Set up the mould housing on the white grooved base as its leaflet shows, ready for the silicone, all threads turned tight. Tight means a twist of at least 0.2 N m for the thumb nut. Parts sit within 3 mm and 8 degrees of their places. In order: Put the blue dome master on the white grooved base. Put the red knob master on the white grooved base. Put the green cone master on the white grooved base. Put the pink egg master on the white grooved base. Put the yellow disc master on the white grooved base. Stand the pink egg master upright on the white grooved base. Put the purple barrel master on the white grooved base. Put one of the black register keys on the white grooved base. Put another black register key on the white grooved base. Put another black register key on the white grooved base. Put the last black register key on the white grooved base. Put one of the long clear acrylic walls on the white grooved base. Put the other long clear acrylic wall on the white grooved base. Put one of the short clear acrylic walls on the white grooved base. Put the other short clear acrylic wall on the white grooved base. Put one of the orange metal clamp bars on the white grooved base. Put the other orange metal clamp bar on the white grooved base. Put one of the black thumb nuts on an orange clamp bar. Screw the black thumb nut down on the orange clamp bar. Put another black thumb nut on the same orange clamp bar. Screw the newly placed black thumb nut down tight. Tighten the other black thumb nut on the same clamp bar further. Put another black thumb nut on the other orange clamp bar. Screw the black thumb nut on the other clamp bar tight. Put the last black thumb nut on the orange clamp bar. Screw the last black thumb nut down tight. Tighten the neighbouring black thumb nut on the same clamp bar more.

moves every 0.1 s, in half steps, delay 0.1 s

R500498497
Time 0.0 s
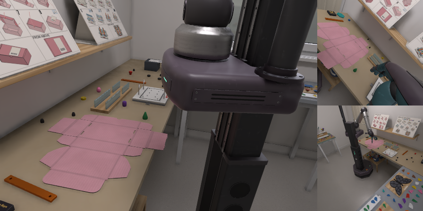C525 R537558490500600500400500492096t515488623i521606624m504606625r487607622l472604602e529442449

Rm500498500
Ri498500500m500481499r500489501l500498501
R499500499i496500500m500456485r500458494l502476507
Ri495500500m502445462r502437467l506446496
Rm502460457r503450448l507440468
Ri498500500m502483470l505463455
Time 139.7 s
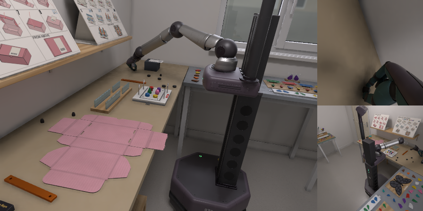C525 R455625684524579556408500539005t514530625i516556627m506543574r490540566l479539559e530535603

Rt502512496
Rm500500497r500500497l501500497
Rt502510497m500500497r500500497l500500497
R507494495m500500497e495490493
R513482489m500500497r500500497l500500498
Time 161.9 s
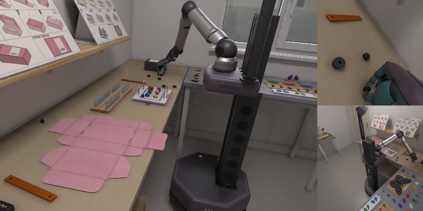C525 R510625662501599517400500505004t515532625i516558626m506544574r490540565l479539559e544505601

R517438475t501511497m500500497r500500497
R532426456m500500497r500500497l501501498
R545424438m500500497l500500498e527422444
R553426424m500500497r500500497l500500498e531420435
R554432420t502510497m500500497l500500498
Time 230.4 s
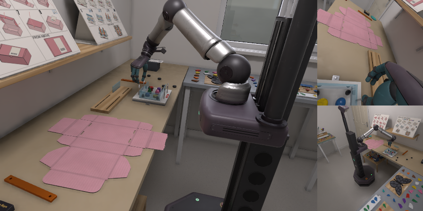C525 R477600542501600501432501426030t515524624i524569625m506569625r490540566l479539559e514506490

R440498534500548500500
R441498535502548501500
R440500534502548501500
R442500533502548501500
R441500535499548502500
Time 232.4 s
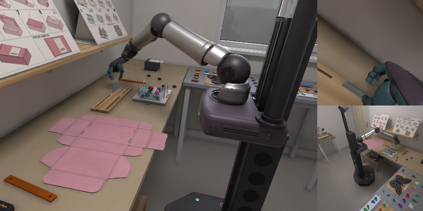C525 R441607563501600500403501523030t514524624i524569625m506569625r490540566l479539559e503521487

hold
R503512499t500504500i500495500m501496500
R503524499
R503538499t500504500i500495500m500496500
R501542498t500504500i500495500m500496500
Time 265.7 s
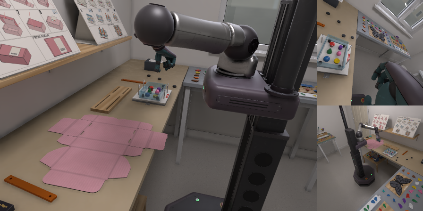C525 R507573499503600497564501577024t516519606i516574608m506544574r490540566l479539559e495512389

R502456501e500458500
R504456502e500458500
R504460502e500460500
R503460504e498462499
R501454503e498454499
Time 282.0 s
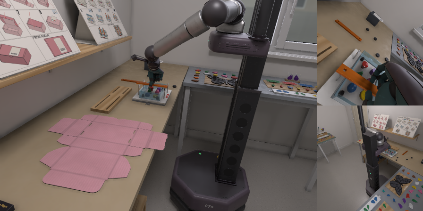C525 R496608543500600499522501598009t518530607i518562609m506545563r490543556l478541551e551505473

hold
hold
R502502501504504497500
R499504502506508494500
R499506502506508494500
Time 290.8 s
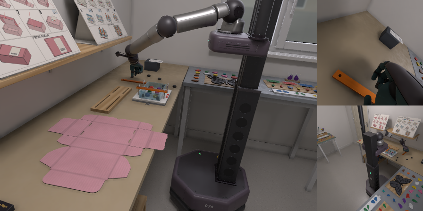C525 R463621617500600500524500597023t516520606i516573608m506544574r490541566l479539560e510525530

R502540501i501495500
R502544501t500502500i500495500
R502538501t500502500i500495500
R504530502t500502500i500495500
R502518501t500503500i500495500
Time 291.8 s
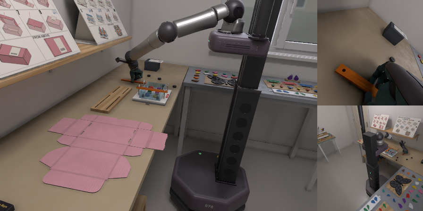C525 R463630617500600501524500597010t517527606i518561607m506544574r490541566l479539560e511532534

Rt500507497m500500497
Rt500506497m500500497r500500497l501501497
R502498501m500500497r500500497
R504492502m500500497l500500498
R504482500m500500497r500500497l500500498
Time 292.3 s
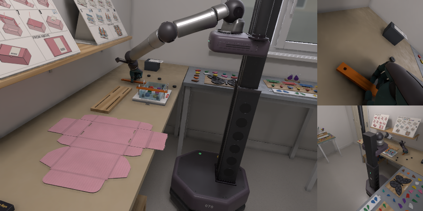C525 R463630616500600501524500597009t518529607i518562608m506544569r490541561l479540555e511532534

R505472498
R509466491i502492496m500500497r500501497l500501498
R517466484
R524466476e502474458
R529466470m500501498r499501499l500501499e506472451
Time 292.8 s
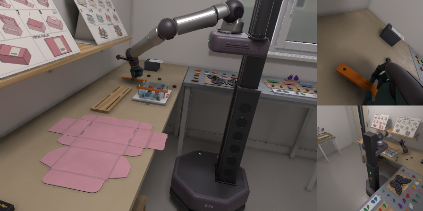C525 R465625615500600500524500597008t518530607i519562608m506544564r491541557l479540552e511528531

R535464464498498499500e510470444
R539460462e511464440
R543458457e512458439
R545454454
R548450448
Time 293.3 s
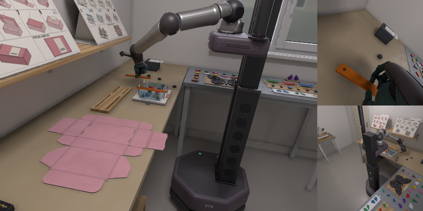C525 R473616606500600500523500597009t518530607i519562608m506545563r490542557l478541551e513519516

R552446446500500500500
R547442446
R541442449500498500500
R527448458
R514456469
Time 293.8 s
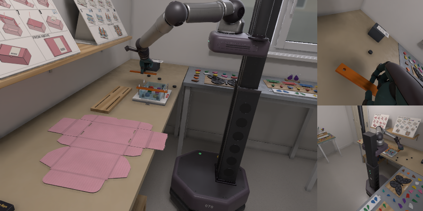C525 R481606596500600500523500597009t518530607i519562608m506545563r490542557l478541551e517509505

R506468480
hold
hold
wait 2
R502494501
R502482501e503486499
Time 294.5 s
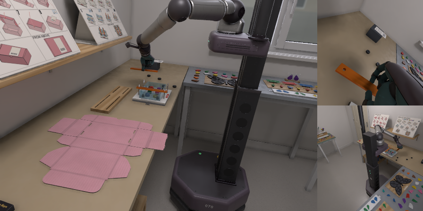C525 R482601592500600500522500597009t518530607i519562608m506545563r490542557l478541551e520504501

R502464501e500470500
R502446501e501452498
R503438504e501444498
R503440504e500446500
R504446502e500450500
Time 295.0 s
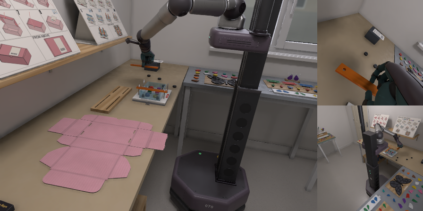C525 R482594592500600500522500597009t518530607i519562608m506545563r490542557l478541551e520497500

R502452501e500454500
R502456501e499456502
R502454501e500456500
R502456501e500458500
R502458501e500460500
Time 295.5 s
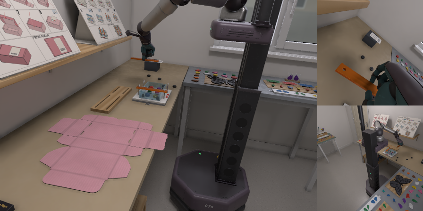C525 R482584592500600500522500597009t518530607i519562608m506545563r490542557l478541551e520487500

R502468501e499468502
Re498482504
hold
hold
hold
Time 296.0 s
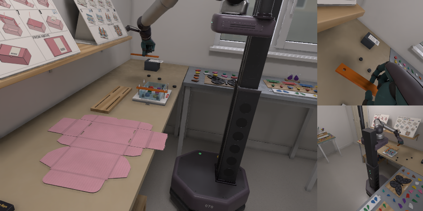C525 R482578592500600500523500597009t518530607i519562608m506545563r490542557l478541551e520481501

R504498502
hold
R504498500
R511506492
R520518479
R534534462
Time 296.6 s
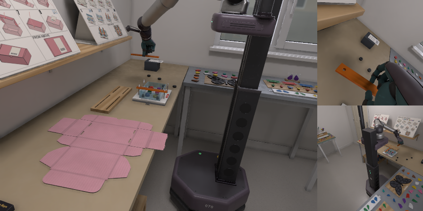C525 R482579591500600500523500597009t518530607i519562608m506545563r490542557l478541551e520481500

R547548446
R559560432
R567570420
R570574420
R565576426e556546450
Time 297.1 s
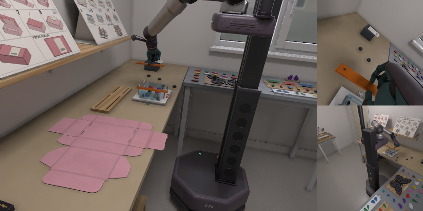C525 R493590578500600500522500597009t518530607i519562608m506545563r490542557l478541551e527486492

R554574441e549552463
R540570455
R526558473
R514546487
R506528497
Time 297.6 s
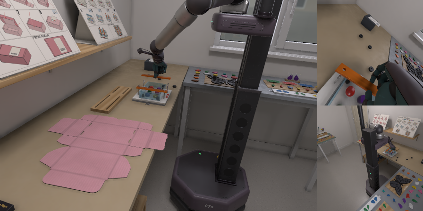C525 R502605568500600500523500597009t518530607i519562608m506545563r490542557l478541551e537496484

R503514499
hold
hold
hold
R500500500499506497500
R499504502500510496500
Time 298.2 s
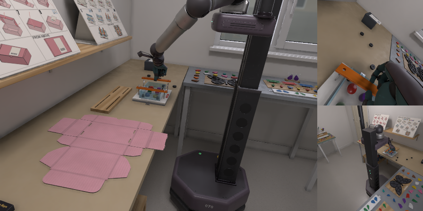C525 R502608567500600500523500597009t518530607i519562608m506545563r490542557l478541551e537498485

R499504502499510493500
R501504503499504493500t501504498i501491495r500501499
R502502501498498495500
R504502502499492497500
R502502501500488500500
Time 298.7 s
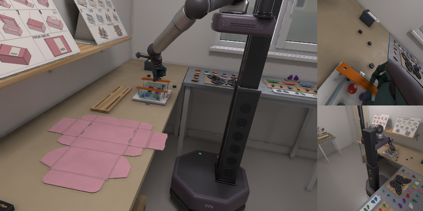C525 R502609567504600499527499596009t519530607i518562608m506545563r490543556l478541551e536500486

R502502501502488501500
R502504501501496503500
R502506501502502505500e500502500
R503508499502506505500e496498503
R503506499e493496505
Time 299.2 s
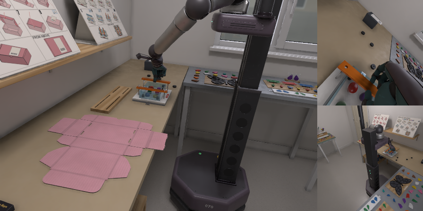C525 R502610567504600500522499598009t519530607i518562608m506545563r490543556l478541551e536500486

R504508502500500504500
R503508504
R504508502500498504500
R504508502501500507500
Rt498504498i501493497
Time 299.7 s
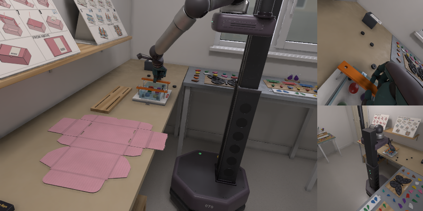C525 R502610567500600501522499597009t519530606i518562607m506545563r490543556l478541551e536499486

hold
hold
hold
R504502502
R504500502500496500500
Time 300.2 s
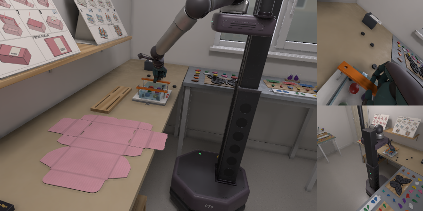C525 R502610567498600501522499597008t519531605i518562607m506545563r490543556l478541551e536499486

R504494500503492499500
R504488500504490500500
R503486499504490500500
R502486501504492500500
R502490501502494501500
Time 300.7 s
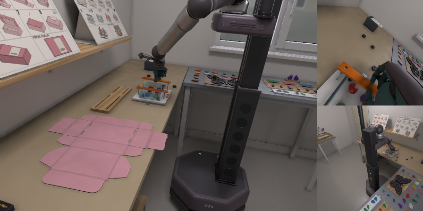C525 R502609567498600504517497599008t518531606i518563608m506545563r490543556l478541551e538499484

hold
hold
R502498501i502491496
hold
hold
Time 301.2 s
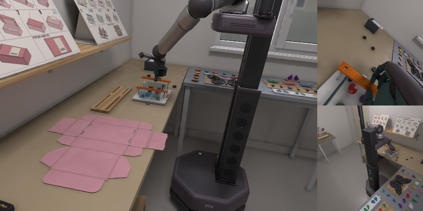C525 R502608567498600504515496599008t518531606i518563608m506545563r490543556l478541551e539498483

R500500500498508492500
R499502502495514484500
R499502502494514481500
R500502504497508485500
R502502501498500492500
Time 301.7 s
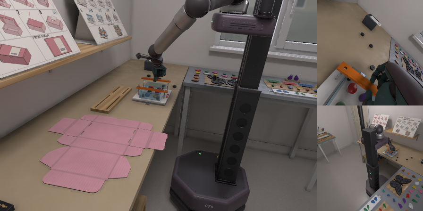C525 R502609567506600502521497598008t518531606i518563608m506545563r490543556l478541551e536498486

R502502501499492497500
R503502499498488499500
R502504501500488500500
R502506501501496503500
R502508501502502505500
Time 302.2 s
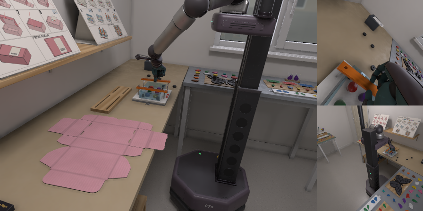C525 R502610567508600502516497599008t518531606i518563608m506545563r490543556l478541551e535499486

R503506499502506505500
R503506499500504504500
R504506502500500504500
R503508504
R503508504502498505500
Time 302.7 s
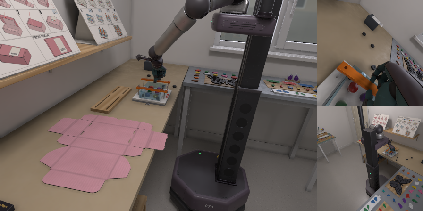C525 R502610567505600502518497598008t518531605i519563608m506545563r490543556l478541551e536500486

R504508502502500505500
hold
hold
R504506502499502502500
hold
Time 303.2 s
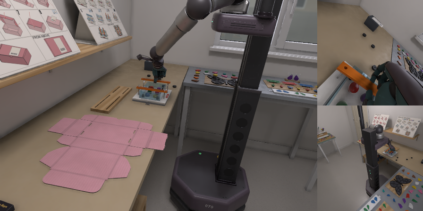C525 R502610567502600503518497598008t518531605i519563607m506545563r490543556l478541551e537500485

hold
R504506502500500500500e495500504
Rt500502500e489494508
Re483486511
Re479484514
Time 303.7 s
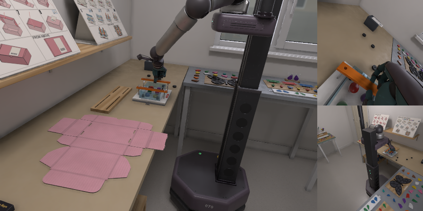C525 R502610567501600503518497598008t518531605i519562607m506545563r490543556l478541551e536499485

R504504502501502498500
R502502501503502499500
R503496499508504498500
R503490499513504498500
R503488499513504498500
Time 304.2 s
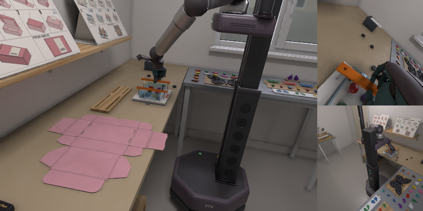C525 R502610567502600506519494598008t518531606i519563608m506545563r490543556l478541551e535497486

R502486501512504499500
hold
hold
hold
hold
R503498504490504497500
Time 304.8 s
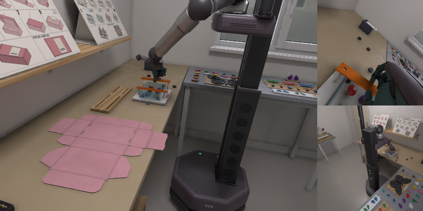C525 R502608567503599512521488597008t518530607i519562608m506545563r490543556l478541551e539501484

R503498504483508493500
R502500505483510493500
R501502503489506494500
R504504502496498495500
R503502499497492496500
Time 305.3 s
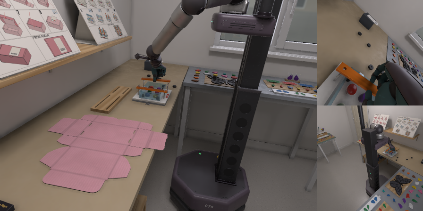C525 R502609567508600503525495597008t518530607i519562608m506545563r490543556l478541551e532496488

R503502499498488499500
R502502501500488500500
R502504501501496503500
R502506501502502505500
R502508501502506505500
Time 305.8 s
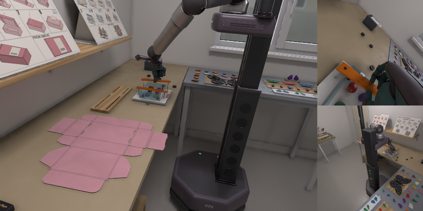C525 R502610567508600504519495598009t518530607i519562608m506545563r490543556l478541551e533496488

R502506501502504505500
R503504504
R504502505500496504500
R504502505500498504500
R504502502501500507500
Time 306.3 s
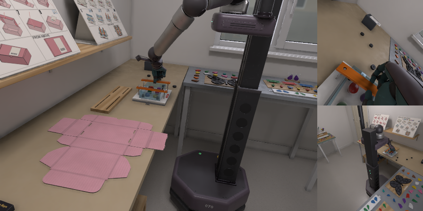C525 R502611567504600504521495598009t518530607i519562608m506545563r490543556l478541551e534498487

hold
hold
hold
R502506501
R504512502
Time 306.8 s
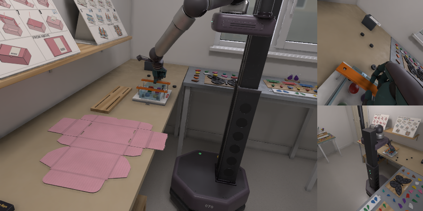C525 R502611567502600505521495598009t518530607i519562608m506545563r490543556l478541551e534498487

R503516504
R504516505
R504512502
R503508499
R502504496e500500500
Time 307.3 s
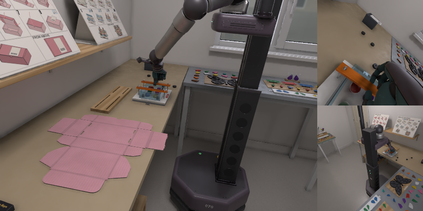C525 R502614567502600505521495598009t518530607i519562608m506545563r490543556l478541551e535501488

R500502496e493496505
R501502498e490490506
Re490492506
R502502501
R501502503
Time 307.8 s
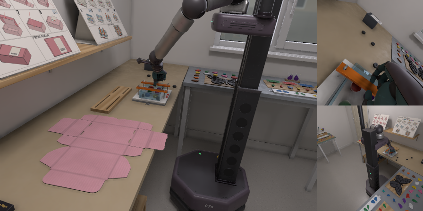C525 R502615567502600505521495598009t518530607i519562608m506545563r490543556l478541551e533500489

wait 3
Rt500503499i501494497
Rt500501499i500498499
Rt500499500i500501500
Rt500497500i500503500
Rt500494500i500505500
Rt498489501i498512500m500499505r500498503l500499502
Ri498510500m500499506r500498506l500498505
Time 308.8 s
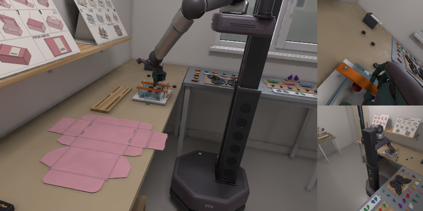C525 R502616567502600505521495598014t518527607i518565608m506545563r490543556l478541551e533500489

Rt499496499i499505499m500500506r500498506l500499504
Rm500500506r500500502
Rm500500505r500500502l501500502
Rr500500502
Rm500500502
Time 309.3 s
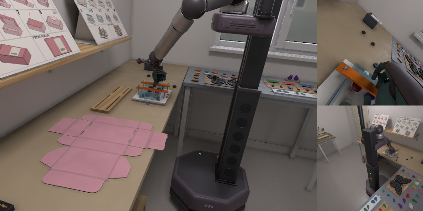C525 R502616567502600505521495598025t517519606i517574607m506544573r490541563l478540557e533500489

R502494501r500500502l500500502
R502482501r500500502
R502466505
R499446520497500501500
R496436537495500502500l501499501
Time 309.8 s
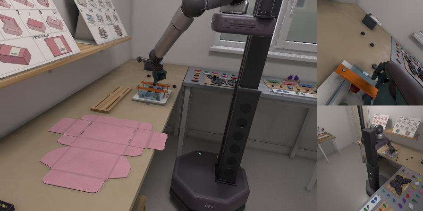C525 R502611567502600504521495598025t517519606i517574607m506544574r490541565l478540559e532496488

R494438554492500502500
R495448561
R496462554495500502500
R497474544
R499486527
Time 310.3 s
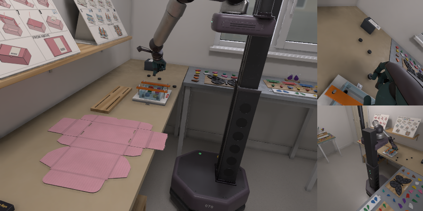C525 R500602577501600500521500598025t517519606i517574607m506544574r490541566l479539560e524486495

hold
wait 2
Ri499500501
Rt500499503i499504506m500500504
Rt502491513i501513515m499504522
Rt500480517i503524516m498528543
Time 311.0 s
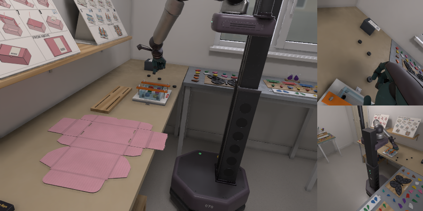C525 R500600579501600500521500598026t517519607i516575609m506544575r490541566l479539560e522484498

Rt497473512i505525509m499552543
Rt498479504i505513503m500551526
Rt499490500i505505500m502536507
Rt500496499i503502499m502517500
hold
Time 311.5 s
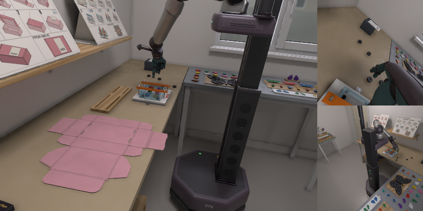C525 R500600579501600500521500598096t516489623i523604625m505602626r490541566l479539560e522484498

hold
hold
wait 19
R499500515499494502500t500508501i500498500m500495500
R496502529499486502500t500517501i500490500m500488500
R494504549500478500500t500516501m500488500
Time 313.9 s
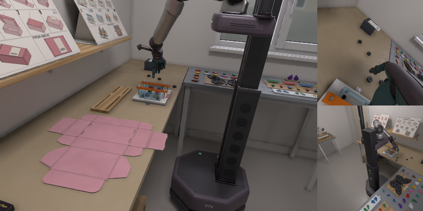C525 R500601580500600500521500598096t515490623i523600626m507605625r490541566l479539560e522484498

R492508562500470500500t500513500m500488500
R489508576500462500500t499513500i501493499m500488500
R489510585499456502500t499507500i501490500m500488500
R488510591500452500500t500506500i500489500m500489500
R488510591500452500500t500503500i500496500m500495500
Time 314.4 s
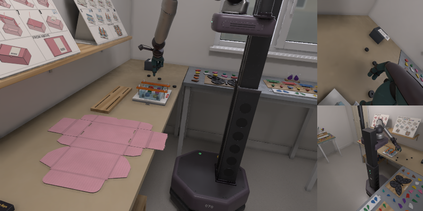C525 R497602594500600500495501600056t515513624i524584626m507583625r490541566l479539560e511481516

R488508591500452500500i500496500m500496500
R488508591499452502500t500503500l500500499
R487508593501452503500t500501500m500499500l500501500e477492642
R487510593501452503500t500504500i500497500m500497500l500501499e486500640
R487510593499452502500t500499500i500499500m499500500l500500501e496504639
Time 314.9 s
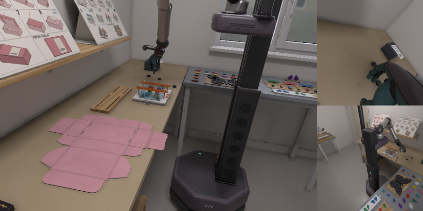C525 R494604611501600500464501593047t515516624i524578626m507578625r490541566l479539559e505478540

R488512591499452502500m500501500e504506641
R488510591499452502500t500498500
R488510591499452502500
R487510593499452502500
R488510591500452500500l500500499
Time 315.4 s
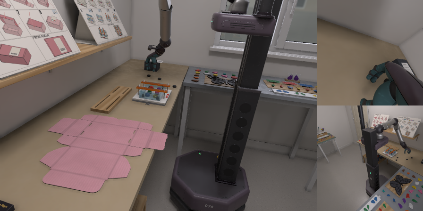C525 R491607630500600500434501576047t515516624i524577626m506578625r490541566l478539560e507479568

R488514586502454501500e544524614
R489518580502456501500e545534599
R492524566499462502500e542542579
R495528552499468502500
R498530533500476500500
